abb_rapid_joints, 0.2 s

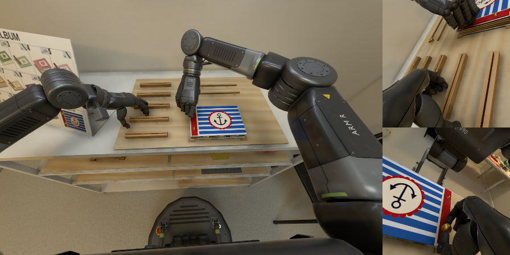R joints 101 11 -91 63 127 -104 -109, 474 -29 894, 0 0 -100, -97 25 0, 5, tips 18 32 106, 18 60 108, 6 44 71, -10 40 63, -21 40 57. L joints 75 62 -61 120 78 -66 11, 461 187 883, 1 0 -100, -70 71 -1, 68, tips 15 -5 124, 21 -89 125, 5 -89 125, -13 -89 122, -27 -92 108. Torso joints 198. Base. Head -3 47. Camera 141 -3 1271, 57 -4 -82, -5 -100 1
T_ROB_R: MoveAbsJ [100.7,11.1,-91.2,63.0,127.3,-104.4,-109.0], vmax, fine, tool0;
T_ROB_R: g_MoveTo 4.6;
T_ROB_R: Set_thumb [17.7,32.1,105.8];
T_ROB_R: Set_index [18.2,59.8,107.5];
T_ROB_R: Set_middle [6.3,43.6,71.2];
T_ROB_R: Set_ring [-9.7,40.1,62.9];
T_ROB_R: Set_little [-21.0,39.7,57.1];
T_ROB_L: MoveAbsJ [75.2,61.8,-61.1,120.4,78.2,-65.9,10.6], vmax, fine, tool0;
T_ROB_L: g_MoveTo 68.3;
T_ROB_L: Set_thumb [15.0,-5.4,124.1];
T_ROB_L: Set_index [20.6,-88.5,125.4];
T_ROB_L: Set_middle [4.7,-88.9,124.7];
T_ROB_L: Set_ring [-12.6,-89.5,121.9];
T_ROB_L: Set_little [-27.4,-91.6,108.4];
Set_torso [198.2];
Set_base [0.0,0.0,0.0];
Set_head [-3.1,47.0];

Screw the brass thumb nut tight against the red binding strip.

T_ROB_R: MoveAbsJ [100.4,13.3,-90.5,64.9,128.0,-100.8,-103.0], vmax, fine, tool0;
T_ROB_R: g_MoveTo 0.0;
T_ROB_R: Set_thumb [18.7,43.0,100.9];
T_ROB_R: Set_index [20.1,47.8,101.5];
T_ROB_R: Set_middle [6.3,43.6,68.8];
T_ROB_R: Set_ring [-9.7,40.1,59.9];
T_ROB_R: Set_little [-20.6,40.5,55.9];
T_ROB_L: MoveAbsJ [74.7,61.9,-61.3,120.4,77.9,-65.5,10.5], vmax, fine, tool0;
T_ROB_L: g_MoveTo 68.8;
T_ROB_L: Set_thumb [15.8,-5.7,124.2];
T_ROB_L: Set_index [20.6,-87.8,125.4];
T_ROB_L: Set_middle [4.7,-88.9,125.0];
T_ROB_L: Set_ring [-12.6,-88.9,121.8];
T_ROB_L: Set_little [-27.5,-91.9,108.5];
